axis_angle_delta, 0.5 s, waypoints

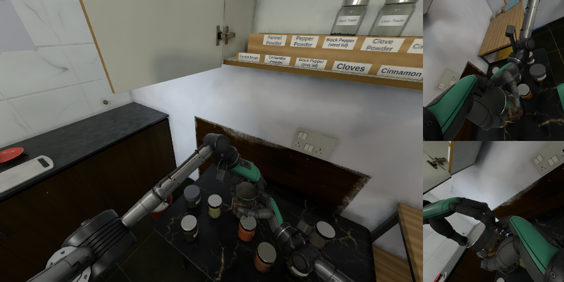R 436 -120 1028, 43 90 -8, 90 -43 1, 74, tips 15 2 125, 21 91 125, 4 91 125, -12 90 122, -28 89 109. L 434 -117 1068, 0 0 -100, 4 100 0, 65, tips 15 -7 125, 21 -88 125, 4 -88 126, -12 -81 121, -27 -84 110. Base. Head 0 36. Camera 89 0 1530, 81 0 -58, 0 -100 0

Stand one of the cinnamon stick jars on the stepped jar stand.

right position: 0.0 -0.1 0.0; rotation: 0.54 0.75 0.38 0.1; gripper: 5.9; thumb: 0.2 4.6 -0.8; index: -0.1 -2.7 -0.2; middle: 0.0 -1.3 -0.2; ring: 0.0 -0.8 0.0; little: 0.0 0.0 0.0
left position: -0.1 0.0 0.1; rotation: 0.71 0.12 -0.69 0.2; gripper: 5.1; thumb: 0.2 -4.5 -1.1; index: 0.0 2.8 -0.4; middle: 0.1 1.8 -0.3; ring: 0.0 0.3 -0.1
base: -0.1 0.9 12.2
